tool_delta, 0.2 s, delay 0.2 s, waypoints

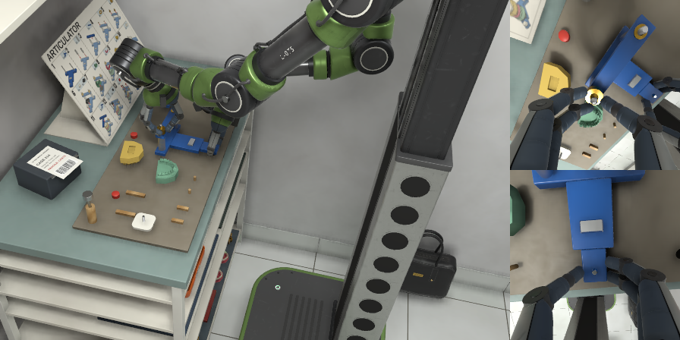R -37 1058 1221, -20 98 4, 21 0 98, 28, tips 0 -23 145, 12 22 146, -12 22 145. L -174 984 1198, -1 100 1, 96 1 27, 13, tips 0 16 144, 12 -19 146, -12 -8 145. Base. Camera 1947, 5 68 73, 100 -8 0

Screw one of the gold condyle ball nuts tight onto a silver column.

R499501500501500498485t500524491i500482494m500480493 L501502499500498462506t500503500i500498500m500498500 B499500500
